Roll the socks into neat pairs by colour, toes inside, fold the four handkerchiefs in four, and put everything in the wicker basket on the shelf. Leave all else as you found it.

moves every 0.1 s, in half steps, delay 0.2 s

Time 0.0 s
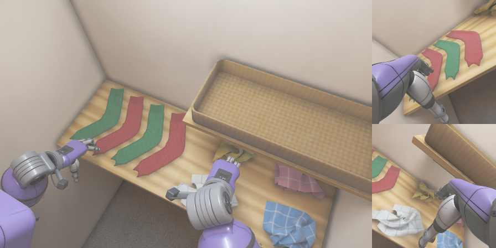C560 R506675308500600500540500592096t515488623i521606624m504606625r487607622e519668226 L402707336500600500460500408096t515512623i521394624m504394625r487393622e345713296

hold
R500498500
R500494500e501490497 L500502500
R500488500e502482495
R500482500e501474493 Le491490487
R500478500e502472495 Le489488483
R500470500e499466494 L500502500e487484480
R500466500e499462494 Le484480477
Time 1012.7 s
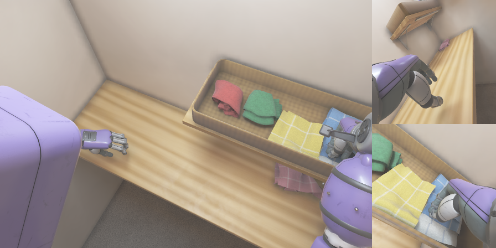C560 R573651319491598483543519588000t514545623i521552625m504549625r487547622e544639249 L425709346534594504407534489039t514480625i521426626m503425625r487425622e343675285

R499494503502500499500t502514495i500492497m500496498r500501500
R499486503505500497500t502506498i500497499m500500499r500504500
R500478500507500496500t501496500i500502500m500505500r500508500
R499476498507498496500t501494501m500505501
R496468500513496495500t500491501i500505500m500508501r500509500
R491460505518494492500t500495501i500503500m500504501r500504500
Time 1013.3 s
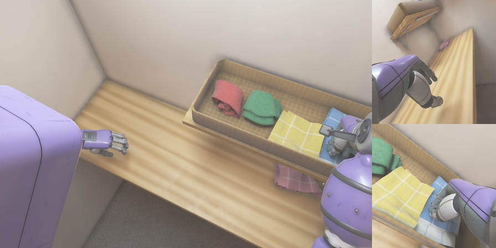C560 R573649320493599486544516589000t515544624i521554625m504551625r487550622e544639249 L425709346534594504407534489039t514480625i521426626m503425625r487425622e343675286

R490456506520494491500t500493500i500506500m500506500r500506500
R488454507520492491500t500498500i500502500m500502500r500502500
R488452507520492491500t500495500i500505500m500505500r500505500
R489456504520492491500t500496500
R495472503513496495500
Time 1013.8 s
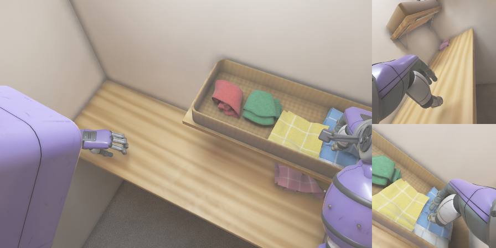C560 R571637321501600502539498592010t515535624i521559625m504560625r487560622e545639246 L425709346534594504407534489039t514480625i521426626m503425625r487425622e343675286

hold
hold
hold
R516520505493504504500t500503500i500498500m500497500r500497500
R535540510488508507500t501504499i500499499m500498499r500495500
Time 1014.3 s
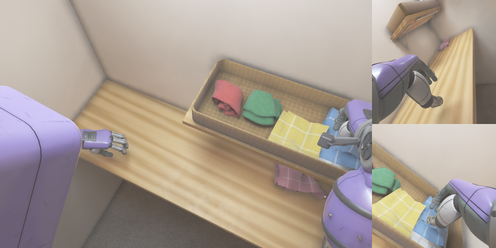C560 R570632322504599510536489593016t515531624i521562625m504563626r487563622e545639245 L425709346534594504407534489039t514480625i521426626m503425625r487425622e343675285

R546550513485512506500t501509498i500496499m500497499
R544548512485512506500t500503500i500496500m500497500
R528540509487506505500i500498501
R513532507490502503500t500499501i500498501m500497500r500499500
R506528506492500502500t500502500i500499500m500499500
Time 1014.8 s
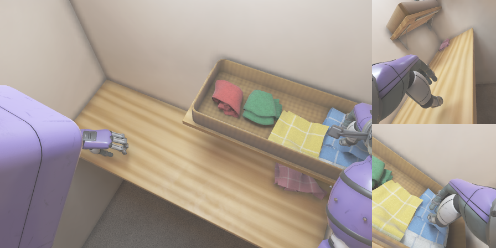C560 R578642324498600499544502590007t515537623i521559625m504559625r487558622e544637249 L425709346534594504407534489039t514480625i521426626m503425625r487425622e343675285

R504528507492500502500t500501500m500499500
R503522505495500503500t500504499i500497499m500499500
R501516502t500499500i500499500
R500514500
R499512498i500501501
